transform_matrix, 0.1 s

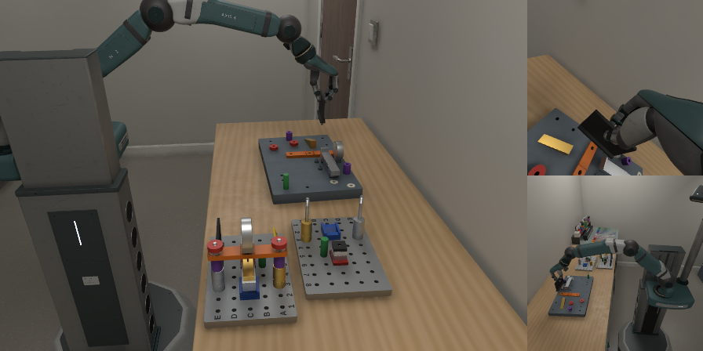R 92 -725 211, 3 1 -100, -3 -100 -1, 1, tips 15 38 124, 20 54 125, 3 54 125. Base. Camera -1146 -469 596, 88 -5 -46, -7 -100 -2
matrix: 0.999 -0.028 0.034 0.092 -0.028 -1.000 0.013 -0.725 0.034 -0.014 -0.999 0.211; gripper: 0.001; thumb: 0.015 0.038 0.124; index: 0.020 0.054 0.125; middle: 0.003 0.054 0.125
base: 0.000 0.000 0.000

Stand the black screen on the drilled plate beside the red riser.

matrix: 0.999 -0.027 0.037 0.091 -0.027 -1.000 0.013 -0.725 0.037 -0.014 -0.999 0.211; gripper: 0.000; thumb: 0.016 0.053 0.119; index: 0.020 0.045 0.122; middle: 0.004 0.048 0.122
base: -0.028 0.000 -0.001
